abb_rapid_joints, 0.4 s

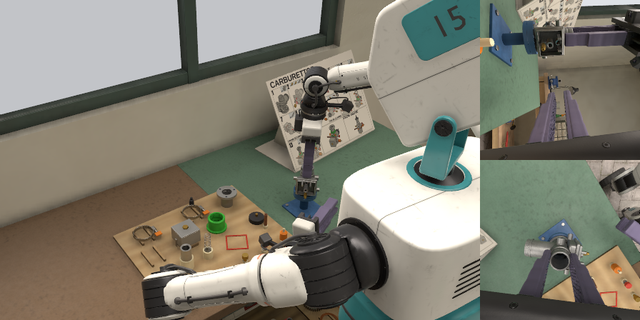R joints 114 16 -121 76 -61 74 -3, 536 -101 141, 0 1 -100, -79 62 0, 34. L joints 53 39 -105 114 -86 -33 51, 401 -83 111, 46 -88 7, 5 10 99, 15. Torso joints 387. Base. Camera -355 613 914, 73 -41 -55, -49 -87 1
T_ROB_R: MoveAbsJ [113.5,16.3,-121.1,75.9,-61.1,73.8,-2.5], vmax, fine, tool0;
T_ROB_R: g_MoveTo 34.3;
T_ROB_L: MoveAbsJ [53.4,39.1,-104.8,113.9,-85.7,-33.4,50.6], vmax, fine, tool0;
T_ROB_L: g_MoveTo 14.8;
Set_torso [387.0];
Set_base [0.0,0.0,0.0];

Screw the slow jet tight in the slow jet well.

T_ROB_R: MoveAbsJ [113.6,16.3,-121.1,76.0,-61.1,73.9,-2.5], vmax, fine, tool0;
T_ROB_R: g_MoveTo 0.1;
T_ROB_L: MoveAbsJ [47.5,35.7,-99.9,113.0,-64.9,-44.7,46.0], vmax, fine, tool0;
Set_base [-0.1,0.0,0.0];
